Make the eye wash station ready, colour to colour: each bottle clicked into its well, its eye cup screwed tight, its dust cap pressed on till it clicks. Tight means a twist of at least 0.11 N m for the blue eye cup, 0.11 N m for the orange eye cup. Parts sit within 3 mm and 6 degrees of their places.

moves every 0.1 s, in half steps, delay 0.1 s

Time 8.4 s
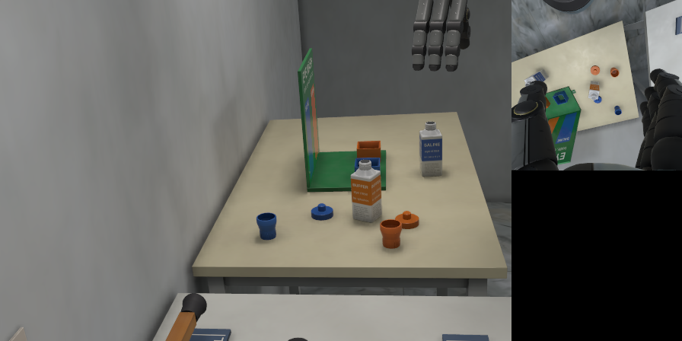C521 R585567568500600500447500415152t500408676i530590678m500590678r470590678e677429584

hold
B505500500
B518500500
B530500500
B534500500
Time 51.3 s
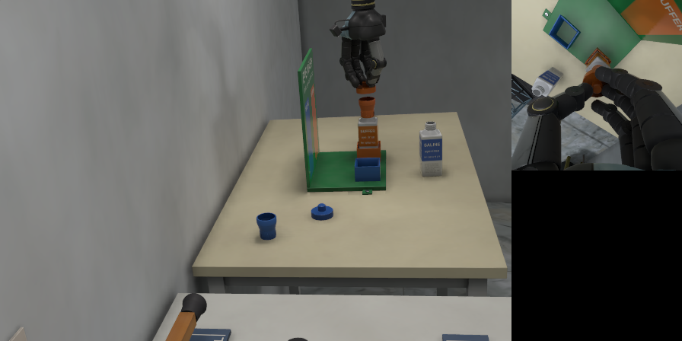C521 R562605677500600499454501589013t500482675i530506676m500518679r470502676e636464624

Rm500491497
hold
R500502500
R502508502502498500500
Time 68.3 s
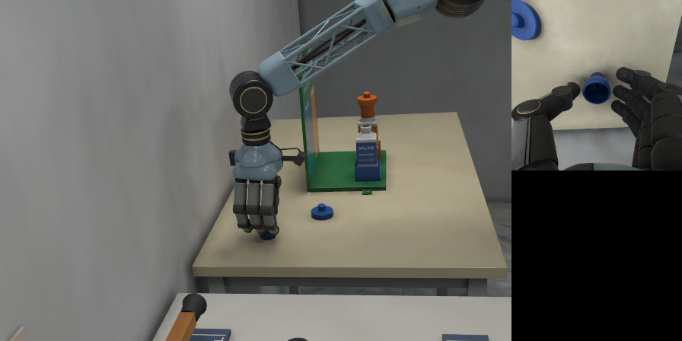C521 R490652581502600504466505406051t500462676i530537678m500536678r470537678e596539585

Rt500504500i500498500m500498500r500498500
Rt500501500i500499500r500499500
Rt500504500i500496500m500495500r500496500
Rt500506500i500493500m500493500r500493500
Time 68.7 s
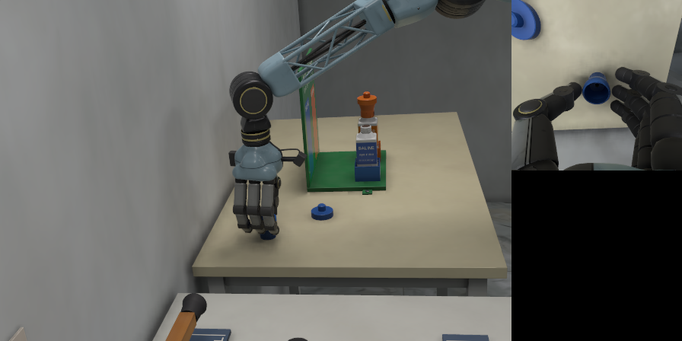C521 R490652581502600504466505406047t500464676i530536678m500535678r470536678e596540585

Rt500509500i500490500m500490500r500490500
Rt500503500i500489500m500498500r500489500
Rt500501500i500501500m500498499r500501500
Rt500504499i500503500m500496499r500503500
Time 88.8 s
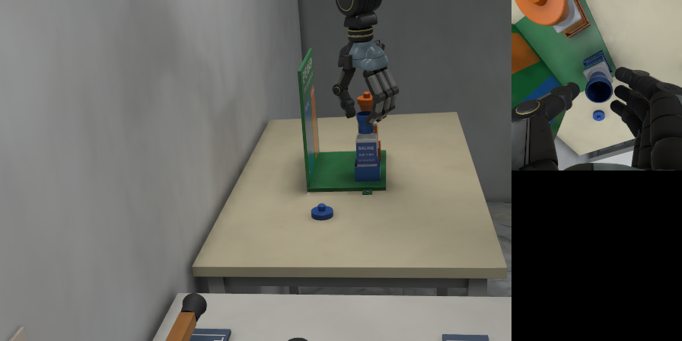C521 R555617646500600500575500434055t500460675i530536678m500539678r470536678e612478574

R479456471500490500500
R460466444500482500500t500501500i500499500m500498500r500498500
R446494422500478500500t500504500i500495500m500495500r500494500
R439518415500476500500t500508500i500492500m500492500r500491500
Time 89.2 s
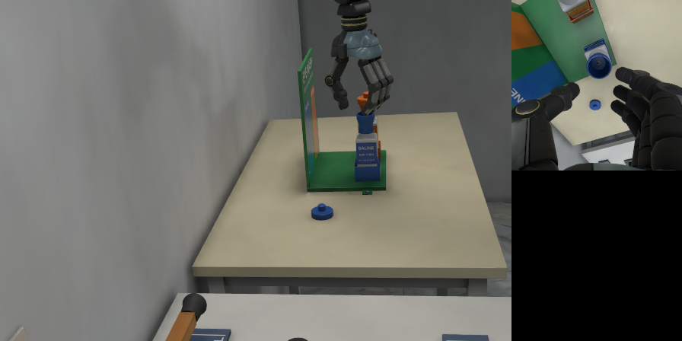C521 R549610638500600500581500441053t500461675i530536678m500537678r470536678e614474570

R437532416500476500500t500511500i500489500m500490500r500489500
R437540416500476500500t500511500i500495500m500490500r500495500
R441546419500476500500t500504500i500496500m500495500r500495500
R445556420500474502500t500504500i500496500m500496500r500497500
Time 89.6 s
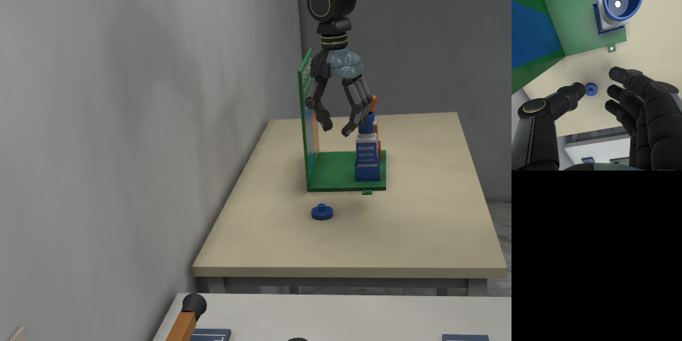C521 R535617619501600500590499456031t500471675i530527678m500526678r470526678e611480562

R449566430500476502500t500501500i500499500m500499500r500498500
R455576439498476502500t500507498i500497499m500496499r500496499
R465588453498476502500t500501500i500499500m500499500r500499500
R476594466498478502500t500503500i500498500m500498500r500498500
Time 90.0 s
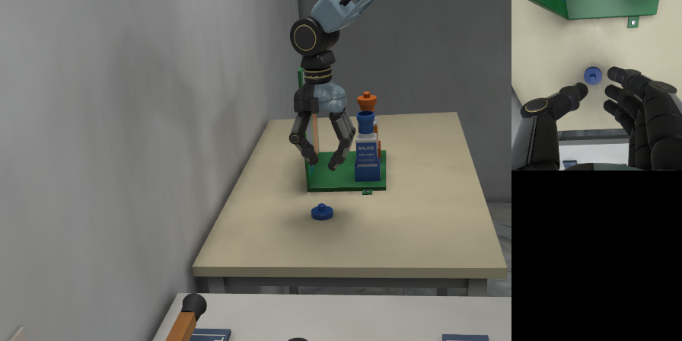C521 R524632605501600500597500474025t500475675i530524677m500523678r470523678e605492557

R489578482500482502500t500508498i500495499m500495499r500495499
R497554492500488502500t500499501i500501500m500499500r500499500
R500526500498494502500t500498501i500501500m500502500r500502500
Ri500502501
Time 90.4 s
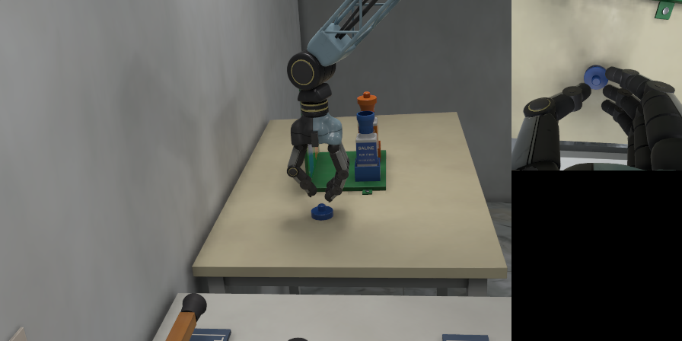C521 R522647601500600500599500486019t500478675i530522677m500520677r470520678e601504558

R500500502500500500500
hold
hold
hold
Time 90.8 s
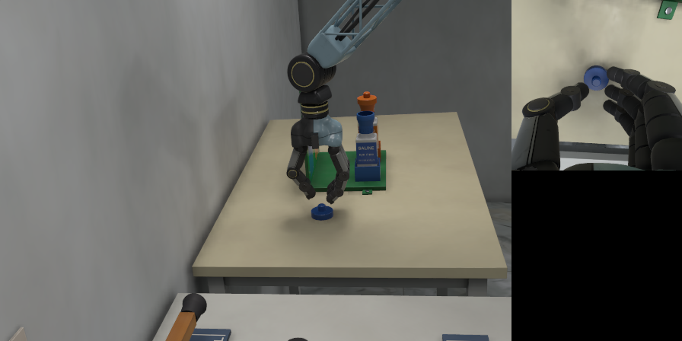C521 R522648601500600500599500486025t500475676i530523678m500523678r470523678e601505558

hold
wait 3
R500514500
R500528498
R500536498
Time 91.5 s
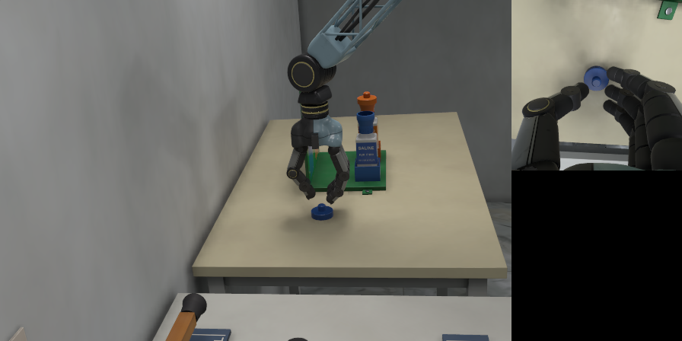C521 R522649601500600500599500486025t500475676i530523678m500523678r470523678e601506559

R500530500
R502518500
R500504500
hold
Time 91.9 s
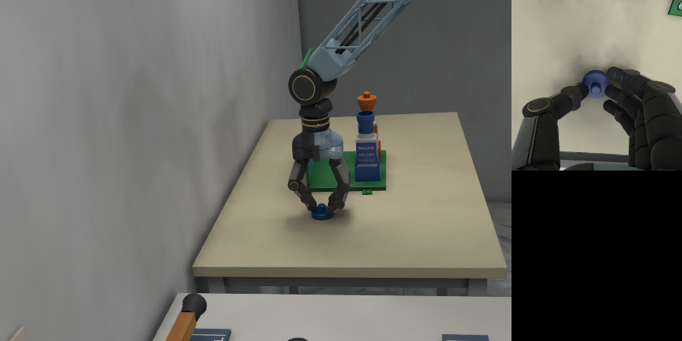C521 R522655601500600500599500486025t500475676i530523678m500523678r470523678e599510559

Rt500501500i500498500m500499500r500499500
Rt500504500i500495500m500496500r500495500
hold
Rt500504500i500495500m500496500r500495500
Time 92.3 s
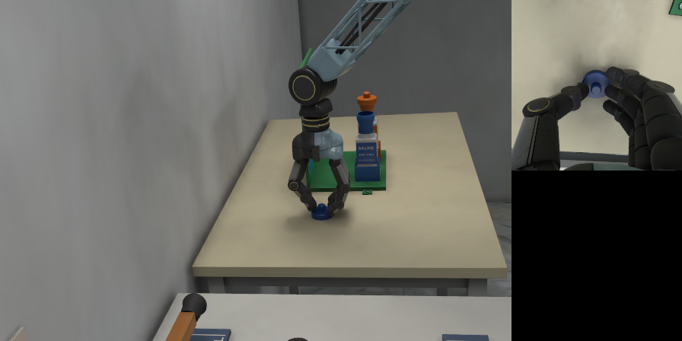C521 R522655601500600500599500486023t500476676i530522678m500522678r470522678e599510559

Rt500504500i500495500m500496500r500495500
Rt500504500i500495500m500496500r500495500
Rt500499500i500495500m500501500r500495500
Rt500499500i500495500m500501500r500495500
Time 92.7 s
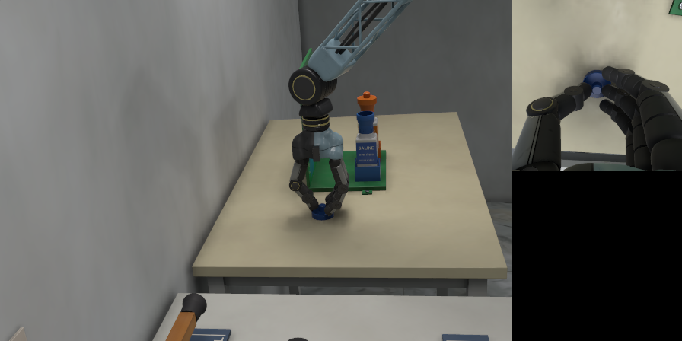C521 R522655601500600500599500486015t500480676i530516678m500518678r470516678e599510559

Ri500495500r500495500
Ri500495500r500495500
Ri500495500r500495500
Rt500504499i500499499m500498499r500499499
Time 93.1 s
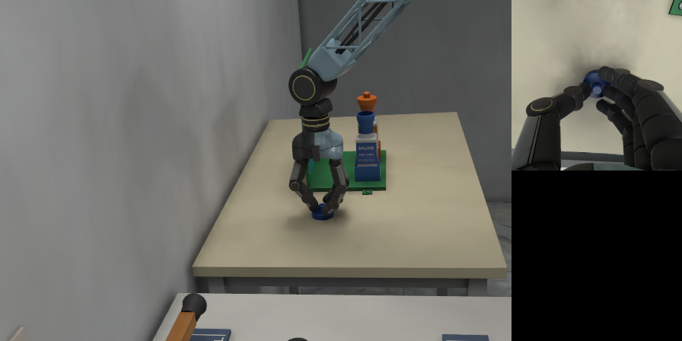C521 R522655601500600500599500486017t500479676i530510678m500519678r470510678e599510559

Rt500507498i500498499m500495499r500499499
Rt500510497i500498498m500494498r500498498
R500496500t500508497
R500482500i500498499m500493498
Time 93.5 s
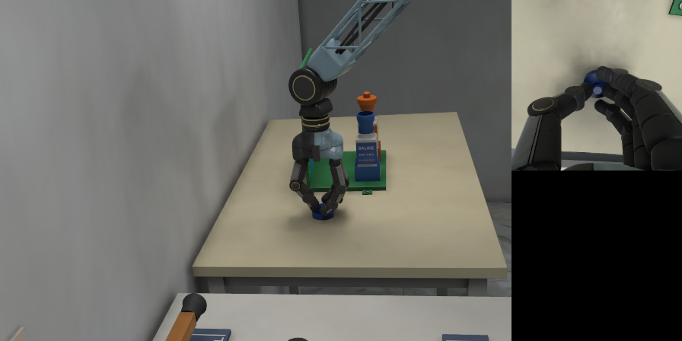C521 R522655601500600500599500486013t500482675i530507677m500519678r470507677e599510559

R502462502t500506498r500499500
R506436509
R513418518t500505498
R521410529
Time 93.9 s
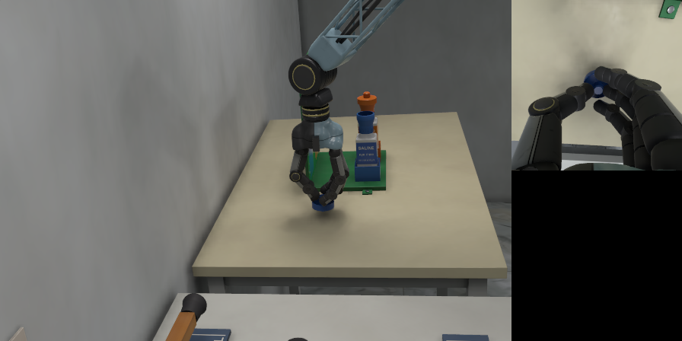C521 R522647601500600500599500486013t500483675i530505676m500520678r470506676e601504559

R529412538
R535418547
R540424554
R545432559
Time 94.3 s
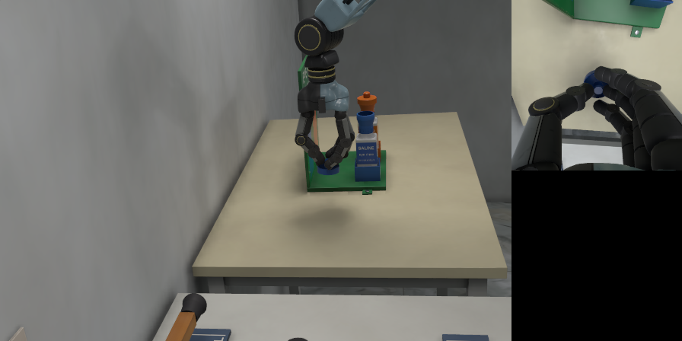C521 R528628609500600500599500486013t500483675i530505676m500520678r470506676e607488561

R547438563
R550442566
R551446570
R553448572
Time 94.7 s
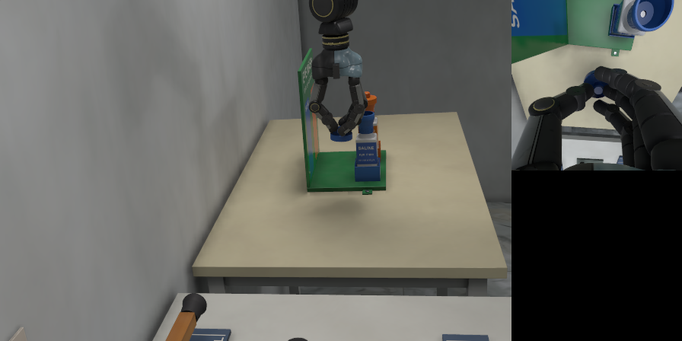C521 R538614622500600500599500486013t500483675i530505676m500520678r470506676e613475567

R553452572
R553462572
R550474568
R537496550
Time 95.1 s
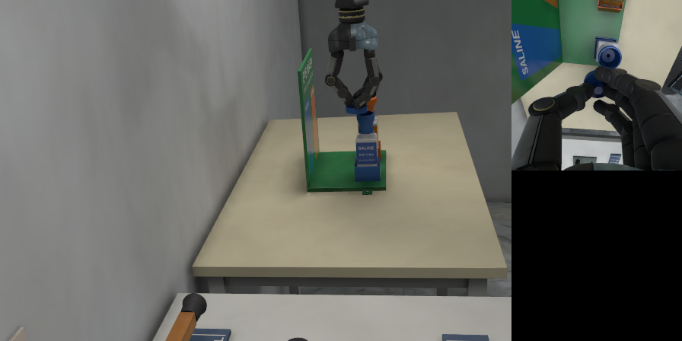C521 R550604638500600500599500486013t500483675i530505676m500520678r470506676e619466575

R523516528
R508516511
R500506502
hold
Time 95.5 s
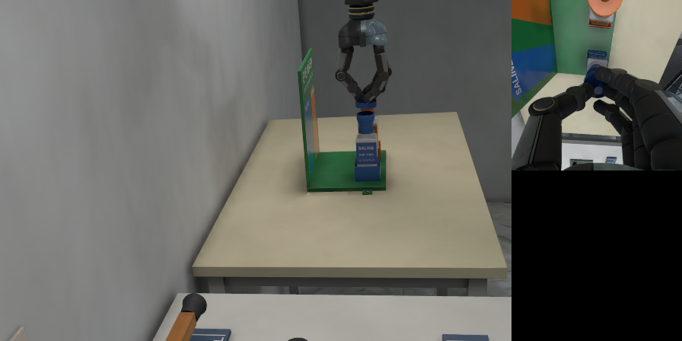C521 R556605646500600500599500486013t500483675i530505676m500520678r470506676e620466579

Rm500491497
hold
hold
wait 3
R498510498
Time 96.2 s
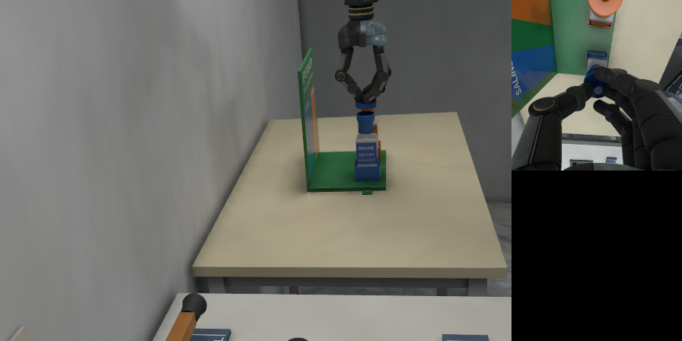C521 R556605646500600500599500486013t500483675i530505676m500519678r470506676e620466579

R498520498500500498500
R498524500
R498520502
R500520502
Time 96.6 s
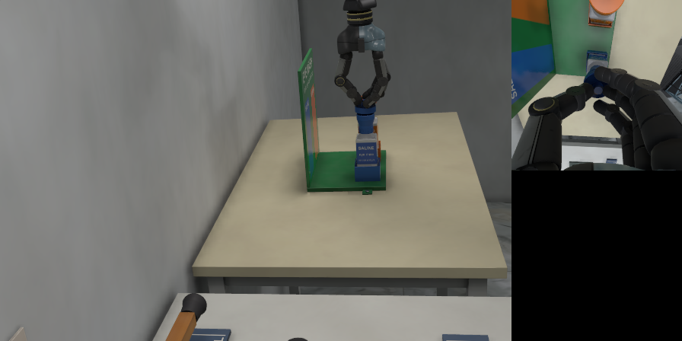C521 R555609645501600500599499486013t500483675i530505676m500519678r470506676e618468580

R502520500
R502520500
R502516500
R502524500
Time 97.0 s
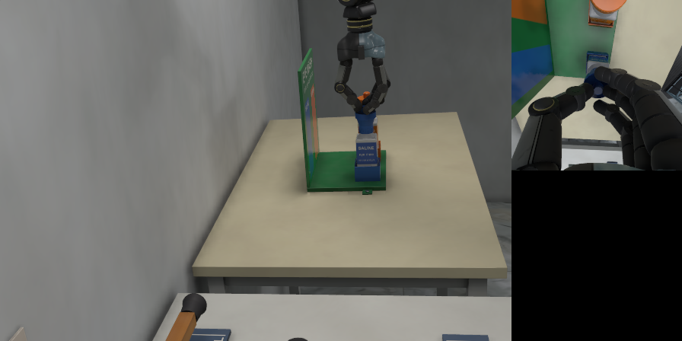C521 R555612645501600500599499486013t500483675i530505676m500519678r470506676e617470580

R502530500
R504534497t500506498m500494499
R506538497
R506540497
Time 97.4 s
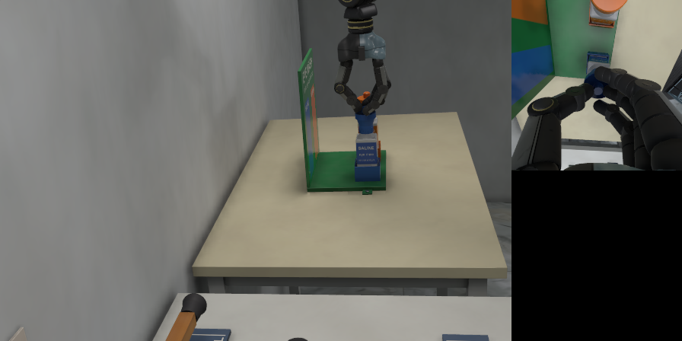C521 R555613645500600500599500486013t500483674i530505676m500520677r470506676e616471581

hold
R506540497497500496500
hold
hold
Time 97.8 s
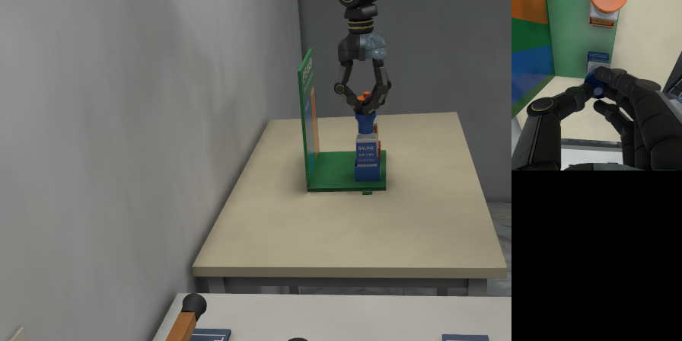C521 R555613645500600500599500486013t500483674i530505676m500520676r470506676e616471581

R504526497
R502514500
R502502500
R502492500
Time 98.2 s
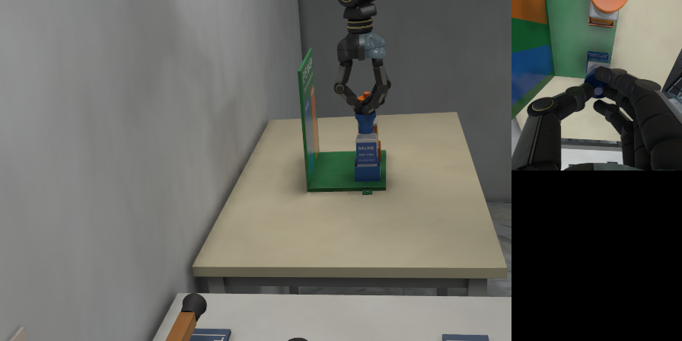C521 R555613646501600500599499486013t500483674i530505676m500520677r470506676e617471581

R502490500
Rt500507498
Rt500505498
Rt500501500i500502501m500497499r500501501
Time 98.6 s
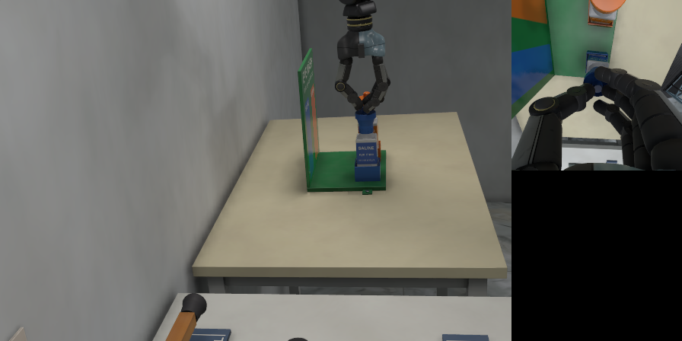C521 R555611645501600499599499486009t500486674i530505676m500518678r470506676e617470580

Rm500497499
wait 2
Re497506492
hold
R500502500
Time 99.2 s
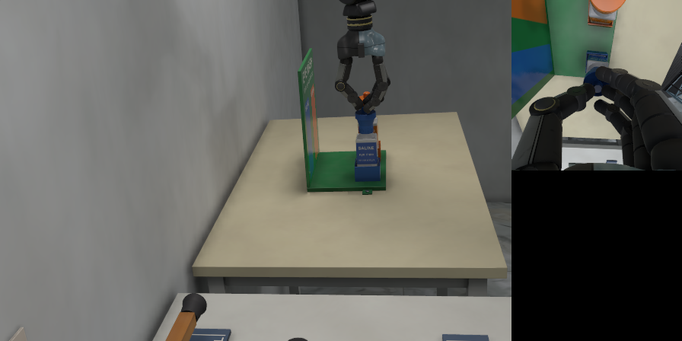C521 R555611645501600499599499486009t500485674i530507677m500517678r470507677e617470580

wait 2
Rm500498500
Rt500499500m500499500
Rm500501500r500501500
Rt500499500i500501500
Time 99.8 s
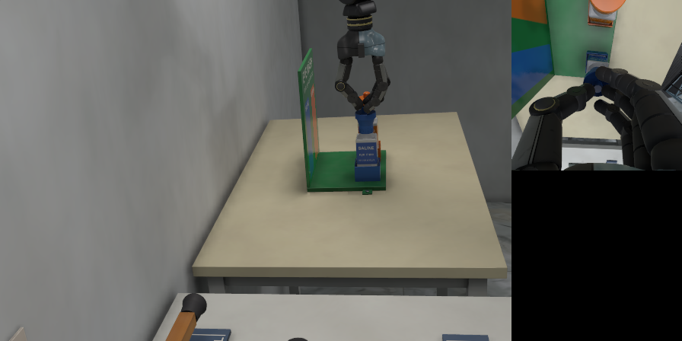C521 R555611645501600499599499486010t500485674i530507677m500518678r470507677e617470580

Rt500498500i500502500m500502500r500502500
Ri500503500m500502500r500502500
Rt500494500i500506500m500506500r500506500
Rt500489501i500512501m500507500r500512501
Rt500489501i500512501m500505500r500512501
Rt500495501i500509501m500502500r500509501
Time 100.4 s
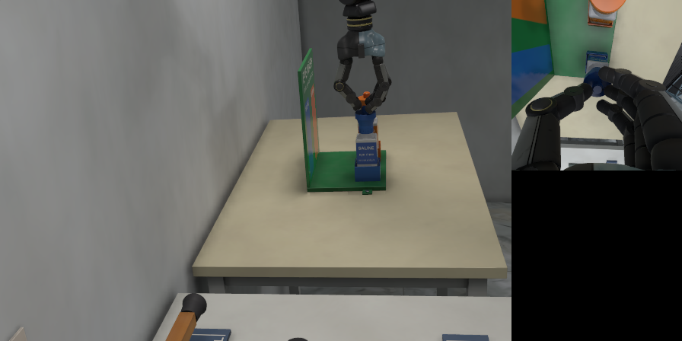C521 R555612645501600499599498486021t500479674i530513677m500523678r470513677e617470580

Rt500499501m500499500
Rt500502501i500502500m500498500r500502500
R500488500t500497500i500506500m500503500r500506499
R500468500t500493500i500509500m500507500r500509500
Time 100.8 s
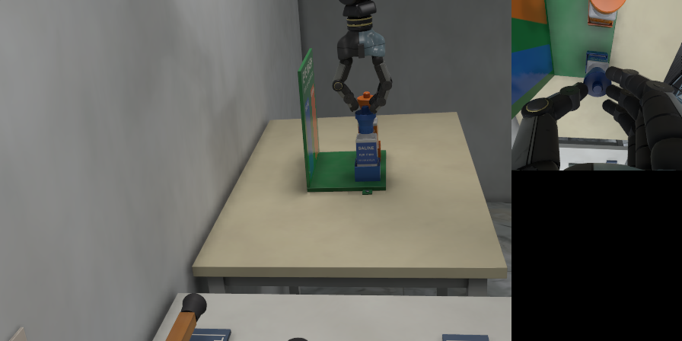C521 R555612645501600499599499486027t500474676i530522678m500524678r470522678e617470580

R508442499t500489500i500511500m500511500r500511500
R517418495t500490500i500509500r500509500
R536412486i500506500r500506500
R560424473
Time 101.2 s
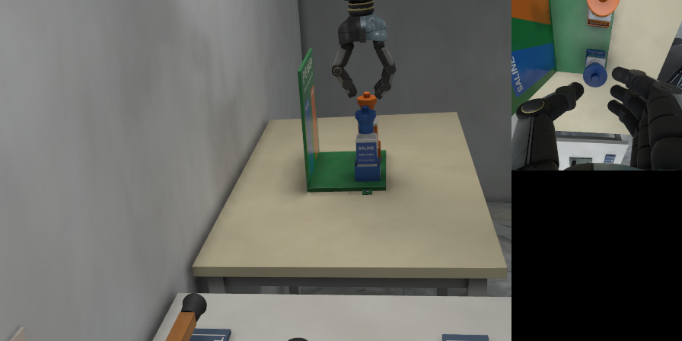C521 R557600645501600499599499486045t500466676i530532678m500534678r470532678e622463577

R568446470
R556466474
R536484484
hold
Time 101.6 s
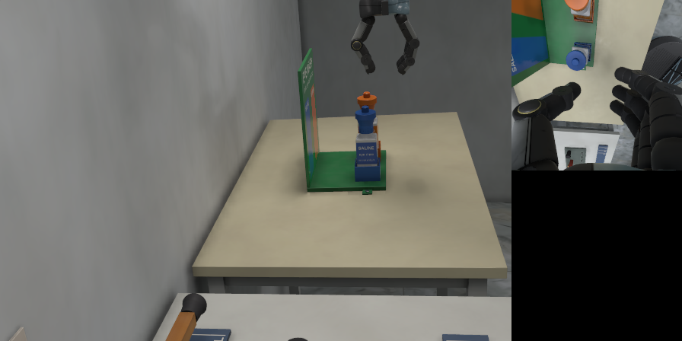C521 R569587639500600499599500486050t500462676i530535678m500535678r470535678e634450572

R502500500
hold
hold
hold
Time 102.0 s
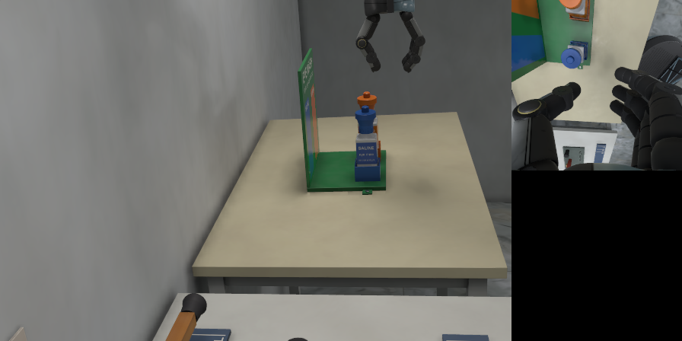C521 R571587638501600499599499486050t500462676i530535678m500535678r470535678e635449571

hold
hold
hold
hold
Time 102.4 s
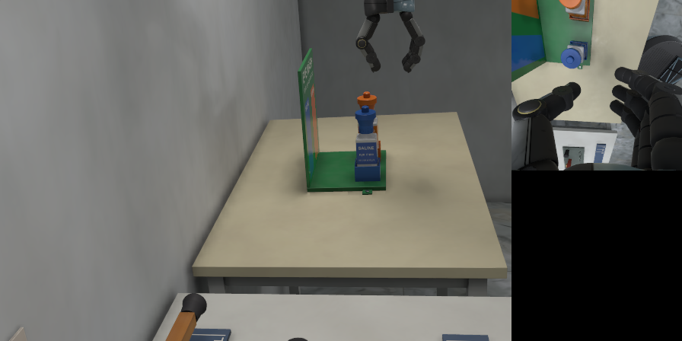C521 R571587638501600499599499486050t500462676i530535678m500535678r470535678e635449571

hold
hold
hold
hold
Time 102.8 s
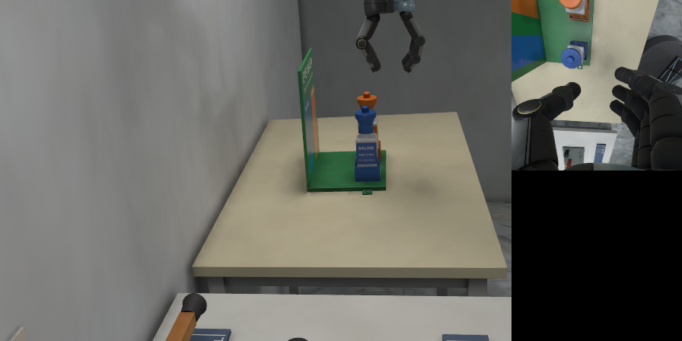C521 R571587638501600499599499486050t500462676i530535678m500535678r470535678e635449571

done
